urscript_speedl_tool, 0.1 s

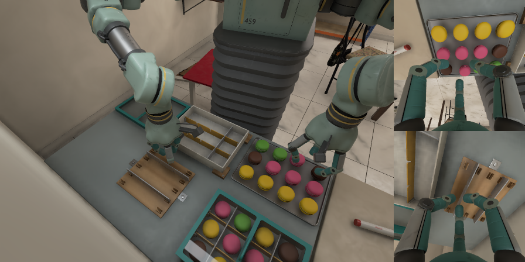R -91 475 332, 0 100 0, -69 0 -72, 17, tips 0 -17 146, 15 9 147, -14 8 146. L 279 433 277, 0 100 0, -99 0 15, 47, tips 0 32 147, 27 -16 147, -28 -16 147. Base. Camera 553, -2 75 66, 100 2 0

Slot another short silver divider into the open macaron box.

speedl(in_tool([-0.010, 0.026, 0.052, -0.02, -0.01, -0.26]), a=5) # right
rq_move(224) # right
set_thumb([0.000, 0.000, 0.000]) # right
set_index([0.000, 0.000, 0.000]) # right
set_middle([0.000, 0.000, 0.000]) # right
speedl(in_tool([0.000, 0.000, 0.000, 0.00, 0.00, 0.00]), a=5) # left
rq_move(170) # left
set_thumb([0.000, 0.000, 0.000]) # left
set_index([0.000, 0.000, 0.000]) # left
set_middle([0.000, 0.000, 0.000]) # left
set_base([0.000, 0.000, 0.00])
